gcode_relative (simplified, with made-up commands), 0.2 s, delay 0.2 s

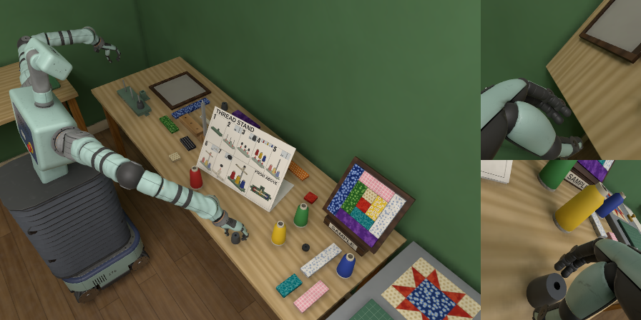R 419 -763 34, 0 0 -100, 63 -78 0, 49, tips 13 9 105, 20 71 105, 6 71 105. L 548 501 151, 0 0 -100, -100 1 0, 27, tips 13 -20 105, 20 -59 106, 5 -59 105. Base. Camera -64 -1386 1287, 43 54 -72, 78 -63 1

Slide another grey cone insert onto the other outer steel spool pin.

T1 G91 G1 X0.0 Y0.0 Z0.0 A0.0 B0.0 C0.0 S38.8
T1 M100 (thumb) 0.0 2.3 -0.1
T1 M100 (index) 0.2 -0.6 0.8
T1 M100 (middle) 0.0 -0.4 -0.2
T2 G91 G1 X0.0 Y0.0 Z0.0 A0.0 B0.0 C0.0 S26.6
